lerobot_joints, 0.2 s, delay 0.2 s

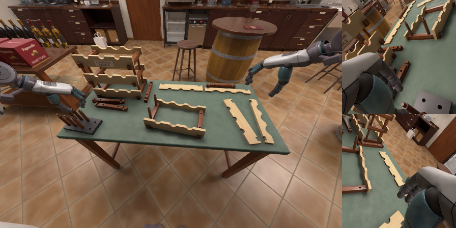R joints 119 77 -86 112 96 -58 -5, 668 -357 275, 0 0 -100, 77 64 1, 84, tips 21 5 153, 30 110 155, 6 110 154. L joints 24 66 17 103 92 -79 -40, 588 544 151, 1 0 -100, -68 73 0, 39, tips 22 -28 153, 30 -87 155, 6 -88 155. Torso joints 441. Base. Head 5 50. Camera 211 6 592, 64 5 -77, 8 -100 0
{"right_j1.pos": 119.2, "right_j2.pos": 77.2, "right_j3.pos": -85.9, "right_j4.pos": 112.1, "right_j5.pos": 96.1, "right_j6.pos": -58.4, "right_j7.pos": -5.2, "right_grip.pos": 71, "right_thumb_x.pos": 21.0, "right_thumb_y.pos": 5.4, "right_thumb_z.pos": 153.1, "right_index_x.pos": 30.3, "right_index_y.pos": 110.3, "right_index_z.pos": 154.8, "right_middle_x.pos": 5.8, "right_middle_y.pos": 110.3, "right_middle_z.pos": 154.3, "left_j1.pos": 24.0, "left_j2.pos": 65.6, "left_j3.pos": 16.6, "left_j4.pos": 103.2, "left_j5.pos": 92.0, "left_j6.pos": -78.6, "left_j7.pos": -40.0, "left_grip.pos": 33, "left_thumb_x.pos": 21.7, "left_thumb_y.pos": -27.7, "left_thumb_z.pos": 153.2, "left_index_x.pos": 29.5, "left_index_y.pos": -87.3, "left_index_z.pos": 155.0, "left_middle_x.pos": 5.9, "left_middle_y.pos": -87.8, "left_middle_z.pos": 154.7, "t1.pos": 441.5, "forward.pos": 0.0, "left.pos": 0.0, "turn_left.pos": 0.0, "pan.pos": 4.8, "tilt.pos": 50.1}

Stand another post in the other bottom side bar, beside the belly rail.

{"right_j1.pos": 119.2, "right_j2.pos": 77.3, "right_j3.pos": -85.9, "right_j4.pos": 112.1, "right_j5.pos": 96.1, "right_j6.pos": -58.4, "right_j7.pos": -5.2, "right_grip.pos": 71, "right_thumb_x.pos": 21.1, "right_thumb_y.pos": 5.4, "right_thumb_z.pos": 153.0, "right_index_x.pos": 30.2, "right_index_y.pos": 110.5, "right_index_z.pos": 154.8, "right_middle_x.pos": 5.8, "right_middle_y.pos": 110.5, "right_middle_z.pos": 154.3, "left_j1.pos": 23.1, "left_j2.pos": 64.3, "left_j3.pos": 15.8, "left_j4.pos": 102.7, "left_j5.pos": 90.7, "left_j6.pos": -77.3, "left_j7.pos": -41.3, "left_grip.pos": 22, "left_thumb_x.pos": 21.7, "left_thumb_y.pos": -33.7, "left_thumb_z.pos": 153.2, "left_index_x.pos": 29.5, "left_index_y.pos": -78.9, "left_index_z.pos": 155.0, "left_middle_x.pos": 5.9, "left_middle_y.pos": -80.7, "left_middle_z.pos": 154.8, "t1.pos": 441.4, "forward.pos": -0.1, "left.pos": -0.1, "turn_left.pos": 0.0, "pan.pos": 4.7, "tilt.pos": 50.0}
